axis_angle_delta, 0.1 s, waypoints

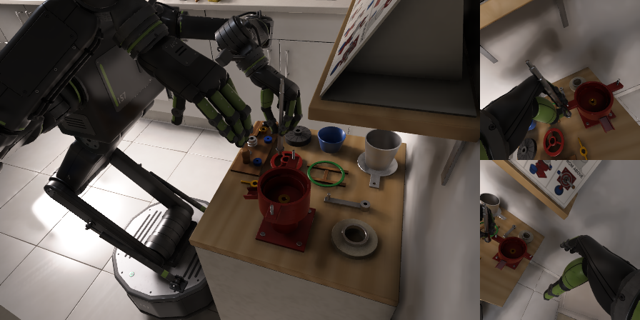R 467 -241 393, 0 0 -100, 100 0 0, 96, tips 15 -12 123, 21 106 124, 4 106 125, -13 107 122, -28 104 102. L 511 -25 230, 7 -28 -96, -100 -3 -6, 4, tips 16 -36 124, 24 -53 126, 6 -56 125, -10 -43 56, -22 -42 51. Base. Camera 687 -588 686, -34 66 -68, 92 37 -10

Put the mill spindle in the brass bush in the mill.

right position: 0.0 0.0 0.0; rotation: -0.12 -0.99 0.08 0.1
left position: 1.8 -4.8 1.4; rotation: 0.16 0.12 -0.98 0.4; gripper: 0.0; thumb: 0.1 -1.0 -0.3; index: -0.2 0.4 -0.2; middle: 0.0 0.6 -0.3; ring: 0.0 0.0 0.0; little: 0.1 0.2 0.1
base: 0.0 0.0 0.0
